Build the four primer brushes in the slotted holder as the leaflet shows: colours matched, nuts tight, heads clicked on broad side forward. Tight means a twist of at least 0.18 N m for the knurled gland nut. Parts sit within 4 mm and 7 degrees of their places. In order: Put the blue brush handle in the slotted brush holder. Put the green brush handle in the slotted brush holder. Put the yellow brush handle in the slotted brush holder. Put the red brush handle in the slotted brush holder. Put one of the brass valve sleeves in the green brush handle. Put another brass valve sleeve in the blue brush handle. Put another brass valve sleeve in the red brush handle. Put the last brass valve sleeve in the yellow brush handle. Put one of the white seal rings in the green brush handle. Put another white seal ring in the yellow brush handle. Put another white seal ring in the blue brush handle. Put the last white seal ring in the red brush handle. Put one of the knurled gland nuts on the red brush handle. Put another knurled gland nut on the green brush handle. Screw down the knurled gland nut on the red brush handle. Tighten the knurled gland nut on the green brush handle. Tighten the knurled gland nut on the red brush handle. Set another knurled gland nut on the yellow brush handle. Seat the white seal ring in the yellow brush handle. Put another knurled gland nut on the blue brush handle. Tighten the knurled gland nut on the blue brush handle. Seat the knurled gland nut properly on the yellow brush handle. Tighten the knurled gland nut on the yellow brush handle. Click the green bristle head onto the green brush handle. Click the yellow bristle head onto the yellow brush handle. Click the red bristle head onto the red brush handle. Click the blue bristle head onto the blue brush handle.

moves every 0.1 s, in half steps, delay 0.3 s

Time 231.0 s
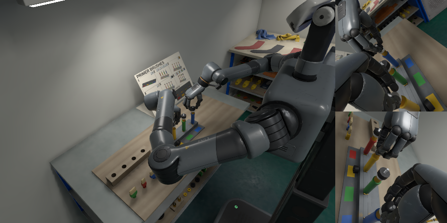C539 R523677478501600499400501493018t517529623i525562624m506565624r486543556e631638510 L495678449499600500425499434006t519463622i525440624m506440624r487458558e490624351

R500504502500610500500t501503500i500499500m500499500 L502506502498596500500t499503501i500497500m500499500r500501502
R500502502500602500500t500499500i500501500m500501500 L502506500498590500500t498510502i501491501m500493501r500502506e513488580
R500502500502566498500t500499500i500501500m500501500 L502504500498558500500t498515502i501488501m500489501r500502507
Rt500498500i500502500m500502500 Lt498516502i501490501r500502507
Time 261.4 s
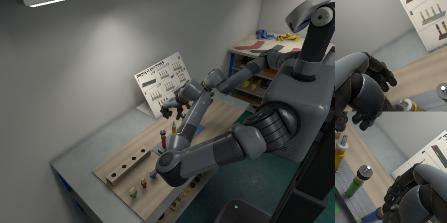C539 R523678479500600500406500534017t513530623i525560623m506566625r486543556e626629514 L494667449500600500590500456034t517478623i526428625m506428624r487459566e495637352

R500496502t506518495i499495498m500489496
Rt499500500i500500499m500499500
R500496502t499499500i500501500m500501500
Rt500499500i500502500m500502500
Rt501499499i500502500m500502499
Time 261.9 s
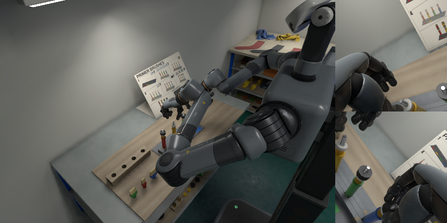C539 R523678479500600500406500533019t513528623i525561623m506566625r486543556e626629514 L494667449500600500590500456034t517478623i526428625m506428624r487459566e495637352

Rt501498500i500503500m500502500
Rt502492500i501510501m500507500r500499504
R500500498500496500500t503496500i501508501m500503500r500498506
R500500498500472500500t503497501m500502500r500497507
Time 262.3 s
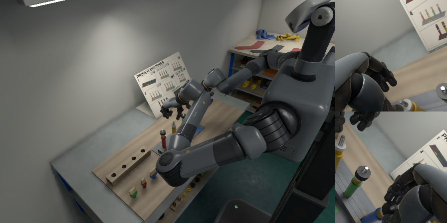C539 R522677479500600500406500534024t513526623i525564623m506569625r486543556e626629515 L494667449500600500590500456034t517478623i526428625m506428624r487459566e495637352

R502500500500446500500t502499500i500502500m500500499r500499506
R502500502500434500500
R500500502500436500500i500501500m500501500r500500503e508450512
R498500502500460500500
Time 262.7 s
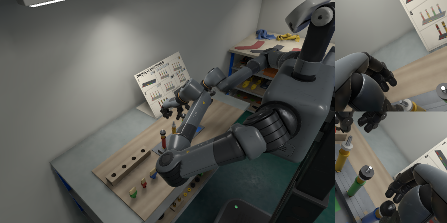C539 R523677479500600500401500514034t516521624i526572624m506572625r487540564e629625516 L494667449500600500590500456034t517478623i526428625m506428624r487459566e495637352

hold
hold
hold
hold
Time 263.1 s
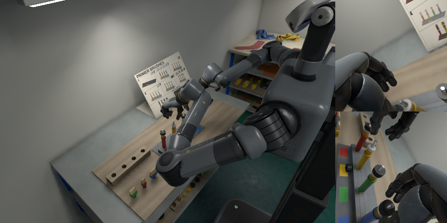C539 R522677479500600500401500484036t516521623i526572624m506573625r487540566e630618517 L494667449500600500590500456034t517478623i526428625m506428624r487459566e495637352

hold
hold
R500502500
hold
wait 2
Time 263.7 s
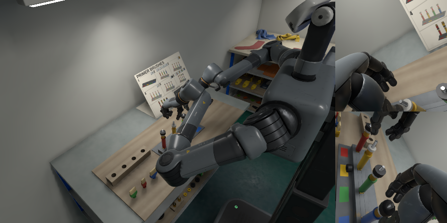C539 R522677479500600500401500484036t516520623i526572624m506573625r487540566e630618517 L494667449500600500590500456034t517478623i526428625m506428624r487459566e495637352

R502500500t501505500i500496500m500495499
R502502498m500495499
Rm500495500
Rt500503500i500496500m500496500
Rt500503500i500496500m500496500
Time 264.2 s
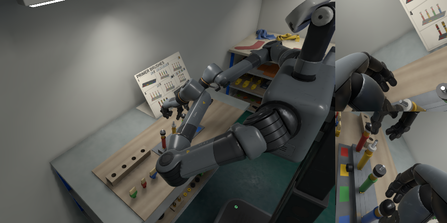C539 R522678479500600500401500484032t517522623i526571624m506571624r487540566e630619517 L494667449500600500590500456034t517478623i526428625m506428624r487459566e495637352

Ri500496500m500495500
Rt500503500i500496500m500496500
Rt500499500i500501500m500501500
Rt501513497i500495499m500496498r500500499
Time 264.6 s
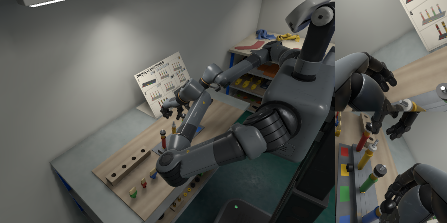C539 R523678479500600500401500484023t517526623i525566624m506565624r487540566e630619517 L494667449500600500590500456034t517478623i526428625m506428624r487459566e495637352

R500500500500502500500t503526491i499489496m500489495r500500497
R500500500500510500500t504534486i499483494m500484493
R500498500500518500500m500484493r500500497
R500498500500526500500i499482494m500483492r500500497
R500498498500532500500t504531487m500482492
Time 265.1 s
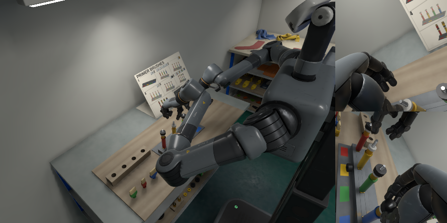C539 R523678479500600500401500487018t517530623i525565624m506565624r487540564e630619517 L494667449500600500590500456034t517478623i526428625m506428624r487459566e495637352

R502498498500534500500r500500497
R500498500500534500500i499484494r500500497
R500498502500534500500
R500498502500534500500t509532486r500501498
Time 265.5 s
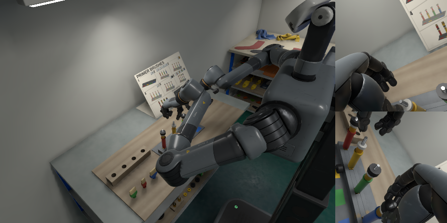C539 R523678479500600500400500509017t514530623i525563624m506565624r487540561e629624516 L494667449500600500590500456034t517478623i526428625m506428624r487459566e495637352

R500498502502532500500
R502498500502530500500
R502498500500520500500t513532487i499486495r500501499
hold
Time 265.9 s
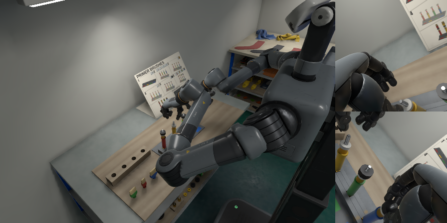C539 R523678479500600499405500531017t511530622i525562624m506565624r487541558e628628515 L494667449500600500590500456034t517478623i526428625m506428624r487459566e495637352

R502498502500504500500
Rt514532486r500501499
hold
hold
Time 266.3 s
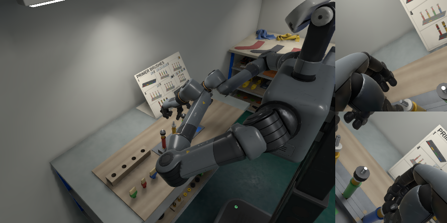C539 R523678479500600500409500541017t511530622i525561624m506565624r487542557e626631514 L494667449500600500590500456034t517478623i526428625m506428624r487459566e495637352

Rt514533485 Le508516502
Le525544507
L502498502e538564512
Le544566515
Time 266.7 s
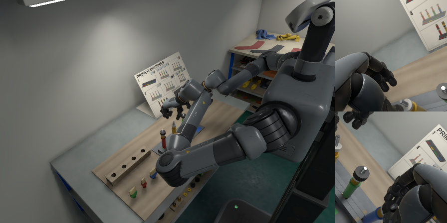C539 R523678479500600500409500541017t513530623i525561624m506565624r486543557e626631514 L494667449500600500590500456034t517478623i526428625m506428624r487459566e496638352

Le548564516
L500500500e544552515
Rt513533486m500481491 L500500500e523526507
Le506506501
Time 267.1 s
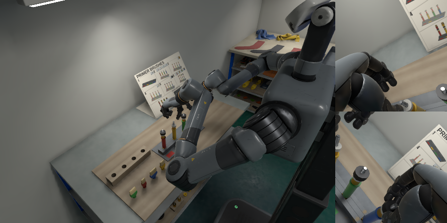C539 R523678479500600500409500541017t514530623i525562624m506565624r486543557e626631514 L494667449500600500590499456034t517478623i526428625m506428624r487459566e505652355

hold
hold
R500498500t506517495i499493498m500490496 L484502478502502500500
R500496502t499500500i500499500m500499500 L469504453
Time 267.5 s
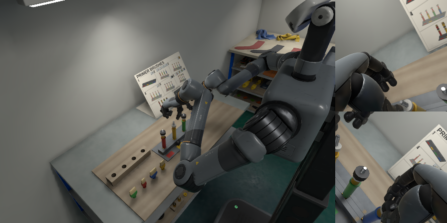C539 R523678479500600500409500541017t516530623i525562624m506565624r486543557e626631514 L494667449500600500590500456034t517478623i526428625m506428624r487459566e508655356

R500496500t500499500i500501500m500501500 L455506430500504500500
R500496500t501499500i500502500m500502500 L445508418500508500500
Rt502499500i500503500m500502500 L442512413500508500500
R502494500i500503500m500502500 L444514411500508500500
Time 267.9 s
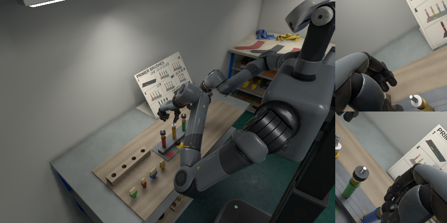C539 R523678479500600500409500541021t514527623i525562624m506566625r486543557e625631514 L488668440500600500589500455034t517478623i526428625m506428624r487459566e509655346

R502478498t501493500i501508500m500507500r500499504e496484507 L444518411500508500500e526472401
R500458498t501494500m500506500r500499505 L444520411500510500500
R500450500t500496500i500505500m500503500r500499505 L444524410500510502500
R500454498r500499505 L446528410500508502500
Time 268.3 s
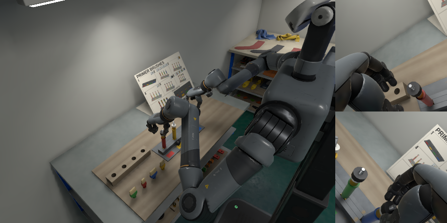C539 R523675479500600500409500542027t516525623i525567624m506570625r486543557e625629514 L475671421500600500586500449034t517478623i526428625m506428624r487459566e514651324

R500472500r500499505 L448530410500508500500
Rr500499504 L450532413500510500500
L452536413500510500500
R500500500 L452540413500508500500
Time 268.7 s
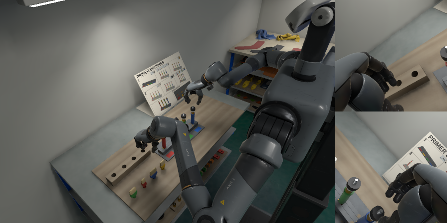C539 R523666479500600500409500542035t516521623i526572624m506573625r487541564e624625516 L464676401500600500582500442034t517478623i526428625m506428624r487459566e523644307

Rr500500501 L454544415500506500500
L455546420500506502500
L466544436500506502500
L478538455
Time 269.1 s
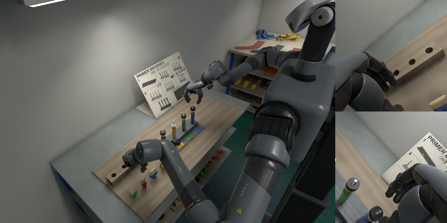C539 R523666479500600500409500542035t516521623i526572624m506573625r487540566e624625516 L453685382500600500577500437034t517478623i526428625m506428624r487459566e530639298

L488522477
hold
hold
L502500500
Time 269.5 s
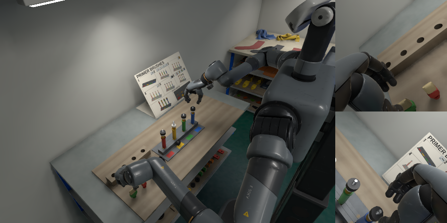C539 R523666479500600500409500542035t516521623i526572624m506573625r487540567e624625516 L448692372500600500576500435034t517478623i526428625m506428624r487459566e532638296

hold
Rt500497501i500505502m500496498
Rt500487502i501516503m500483487
Rt500475501i502526501m500475471
Rt501471498i503526498m500476457
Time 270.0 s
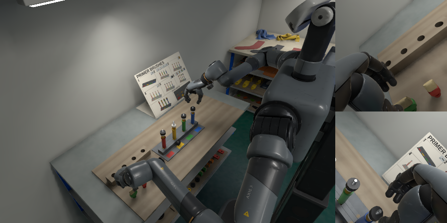C539 R523666479500600500409500542035t516521623i526572624m506573625r487540567e624625516 L448693372499600500576501435034t517478623i526428625m506428624r487459566e533638296

Rt501478496i502518496m500487467
L500500500
Rm500499494
Rm500500495
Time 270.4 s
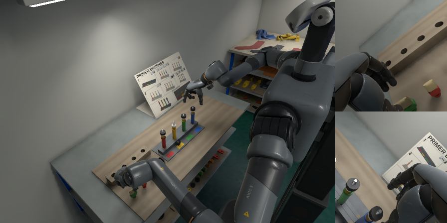C539 R523666479500600500409500542061t517495624i528600625m506545589r487540567e624625516 L448693372499600500576500435034t517478623i526428625m506428624r487459566e533638296

Rt500499500
hold
hold
hold
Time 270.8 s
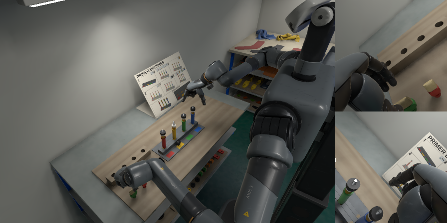C539 R523666479500600500409500542068t517487622i529601625m506543576r487540567e624625516 L448693372499600500576500435034t517478623i526428625m506428624r487459566e533638296

R495488493504492503500t500501501i500501500
R487478483507486507500t500506502i500496500
R478484469508480512500t500512502i499490500
R472498458510476512500t500512502i499489500
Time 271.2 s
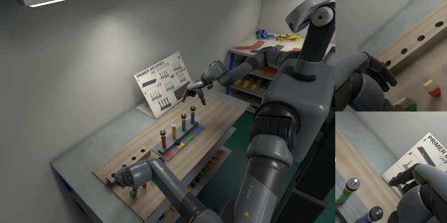C539 R523666479500600500409500542069t517487622i529601625m506544575r487540567e624625516 L448693372499600500576500435034t517478623i526428625m506428624r487459566e533638296

R470502455512474513500t500512500i499490499
R474502456512474513500t500509500i499490500
R476500458514474513500t500509500i499489500
R478500459514476513500t500511500i500495500e480508496
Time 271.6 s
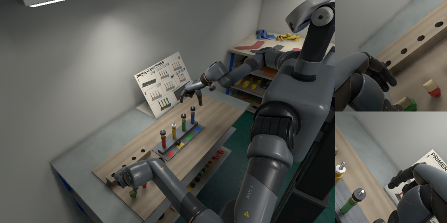C539 R517664472491599506404490526052t517499624i528591625m506544575r487540567e619628515 L448693372499600500576500435034t517478623i526428625m506428624r487459566e533638296

R479500461514476513500i500495500
R479504463514474513500t500502500i500496500
R479508463516474511500t500511499i498483498m500500498r500500498
R481510464516476509500t499500500i500499500m500501500r500499500
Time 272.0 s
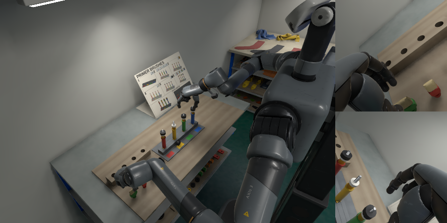C539 R512664463480597514402479506035t517510624i527581625m506544575r487540567e614630513 L448693372499600500576500435034t517478623i526428625m506428624r487459566e533638296

R482514466516476509500t499501500r500499500
R484520468518476510500t500497500m500500501r500500501
R485526471518476510500
R487530473518476510500
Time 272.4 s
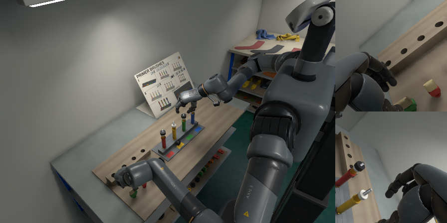C539 R507665455469593521405472484025t517517624i526572625m506544574r487540566e610632512 L448693372499600500576500435034t517478623i526428625m506428624r487459566e533638296

R488536477519476508500
R491538482521478508500e491506494
R493540484521478508500
R494544487521478506500
